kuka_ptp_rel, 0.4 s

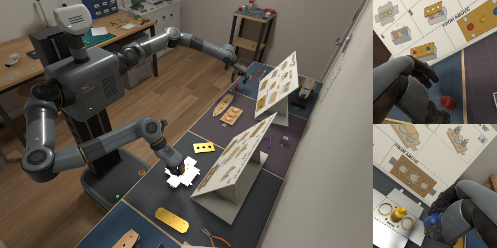R joints 67 51 -69 114 43 -78 78, 598 -50 905, 1 0 -100, 100 3 1, 16, tips 17 28 123, 25 61 125, 6 61 124, -14 42 57. L joints 45 97 -71 62 108 -35 8, 494 772 868, 0 0 -100, -85 -53 0, 58, tips 17 -9 124, 27 -84 125, 6 -84 125, -13 -40 66. Torso joints 568. Base. Camera 917 -446 1658, -40 59 -70, 81 59 3

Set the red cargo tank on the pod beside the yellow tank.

R: PTP_REL {A1 -1.80, A2 -5.58, A3 -3.28, A4 -4.61, A5 -4.91, A6 1.55, A7 2.16}
R: GRIP(1.4)
L: PTP_REL {A1 -2.80, A2 -3.14, A3 -0.49, A4 -1.50, A5 -0.03, A6 3.84, A7 0.23}
L: GRIP(24.3)
L: SET_thumb({thumb_x 0.0, thumb_y -10.4, thumb_z 0.1})
L: SET_index({index_x -1.1, index_y 14.6, index_z 0.1})
L: SET_middle({middle_x 0.0, middle_y 15.8, middle_z 0.1})
